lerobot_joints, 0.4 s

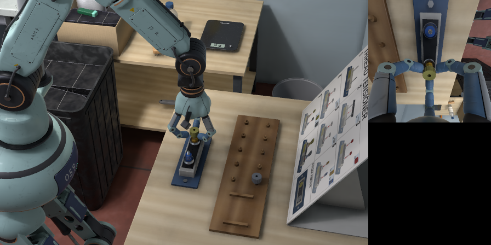R joints -10 20 115 -2 39 -140, 420 76 66, 0 0 -100, -88 47 0, 29, tips 0 -23 132, 19 11 132, -20 11 133. Torso joints 292. Base. Camera 718 -1069 1182, -20 71 -67, 97 24 -4
{"j1.pos": -10.2, "j2.pos": 19.6, "j3.pos": 114.9, "j4.pos": -2.0, "j5.pos": 38.8, "j6.pos": -140.0, "grip.pos": 20, "thumb_x.pos": 0.0, "thumb_y.pos": -22.5, "thumb_z.pos": 132.4, "index_x.pos": 19.1, "index_y.pos": 10.8, "index_z.pos": 132.5, "middle_x.pos": -19.5, "middle_y.pos": 11.1, "middle_z.pos": 132.7, "t1.pos": 291.8, "forward.pos": 0.0, "left.pos": 0.0, "turn_left.pos": 0.0}

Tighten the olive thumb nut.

{"j1.pos": -10.2, "j2.pos": 19.6, "j3.pos": 114.9, "j4.pos": -2.0, "j5.pos": 38.8, "j6.pos": -125.5, "grip.pos": 12, "thumb_x.pos": 0.0, "thumb_y.pos": -17.5, "thumb_z.pos": 132.4, "index_x.pos": 13.6, "index_y.pos": 8.1, "index_z.pos": 132.5, "middle_x.pos": -13.6, "middle_y.pos": 7.4, "middle_z.pos": 132.8, "t1.pos": 291.8, "forward.pos": -0.1, "left.pos": -0.2, "turn_left.pos": 0.0}
